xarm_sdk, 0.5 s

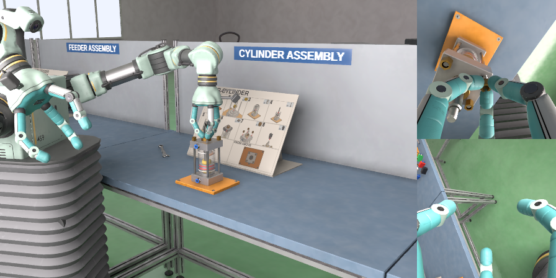R 445 -481 307, 65 -11 -75, -74 13 -66, 86, tips 0 -51 147, 45 25 147, -45 25 147. L 569 129 178, -1 -9 -100, 47 -88 7, 8, tips 0 11 146, 11 -6 145, -11 -6 146. Base. Camera 860 -1203 504, -20 95 -24, 98 21 -2
right.set_servo_cartesian([444.9, -481.0, 307.1, -138.4, 0.1, -99.8])
right.set_gripper_position(516)
right.move_thumb(0.0, -50.8, 146.5)
right.move_index(44.7, 25.2, 147.0)
right.move_middle(-44.6, 25.3, 146.9)
left.set_servo_cartesian([569.4, 128.6, 177.8, 175.9, 2.9, 27.9])
left.set_gripper_position(45)
left.move_thumb(0.0, 10.7, 146.0)
left.move_index(10.7, -6.1, 145.2)
left.move_middle(-10.7, -6.1, 145.7)
base.move(0.0, 0.0, 0.0)

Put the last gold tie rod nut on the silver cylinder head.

right.set_servo_cartesian([444.9, -480.8, 307.2, -138.4, 0.0, -99.8])
right.set_gripper_position(517)
right.move_thumb(0.0, -51.3, 146.7)
right.move_index(44.5, 25.0, 147.0)
right.move_middle(-45.2, 25.3, 147.0)
left.set_servo_cartesian([569.8, 130.7, 172.9, 175.9, 2.9, 27.9])
left.set_gripper_position(0)
left.move_thumb(0.0, -0.9, 140.0)
left.move_index(-3.0, 1.4, 136.7)
left.move_middle(3.4, 2.3, 137.0)
base.move(0.1, -0.1, 0.0)
